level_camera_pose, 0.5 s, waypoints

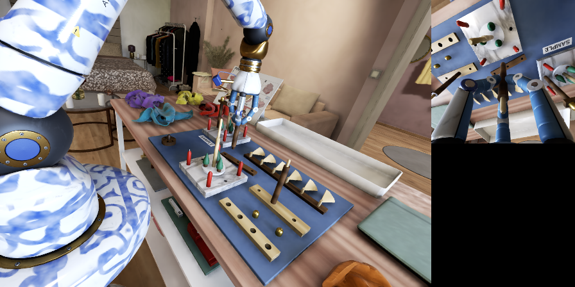R 105 212 579, 0 100 0, 27 0 96, 9, tips 0 -13 146, 11 6 146, -11 6 146. Base. Camera 408, 7 47 88, 99 -14 0
R526553395500600500527500596009t500500500i500500500m500500500 B500500500

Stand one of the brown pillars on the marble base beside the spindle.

R503562395500600500526500597000t500517490i478487483m523487483
